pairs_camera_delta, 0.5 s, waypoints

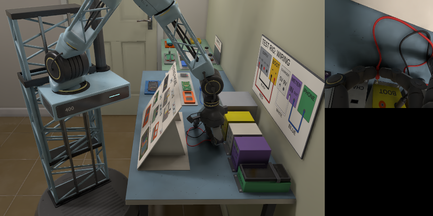R 209 133 1144, 12 82 55, -26 -51 82, 4, tips 0 -17 157, 30 116 163, 0 10 160, -30 106 171. Base. Camera 683, 1 -87 -49

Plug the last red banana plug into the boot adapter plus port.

position x=+4 y=-43 z=-7 rotation rx=+3.5 ry=+5.6 rz=+2.8 grip=-4 thumb thumb_x=+0 thumb_y=+5 thumb_z=-2 index index_x=+0 index_y=-10 index_z=+7 middle middle_x=+0 middle_y=-8 middle_z=-4 ring ring_x=+0 ring_y=+1 ring_z=-1 | base forward=+0 left=+0 turn_left=+0.0
